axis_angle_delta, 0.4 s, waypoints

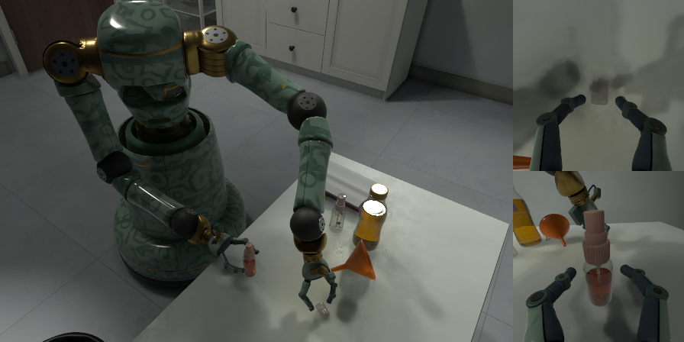R 494 186 41, 64 76 -14, 76 -64 0, 45, tips 0 -29 96, 0 28 97. L 608 321 22, 49 12 -87, 22 -98 -1, 30, tips 0 23 96, 0 -18 96. Camera 1008 124 730, -76 12 -64, 16 99 0

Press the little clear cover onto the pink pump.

right position: 0.0 0.0 0.0; gripper: 4.6; thumb: 0.0 0.0 0.0; index: 0.0 0.0 0.0
left position: 0.5 0.1 -0.9; rotation: 0.35 0.21 -0.91 0.2; gripper: 3.6; thumb: 0.0 0.1 0.0; index: 0.0 -0.5 0.1
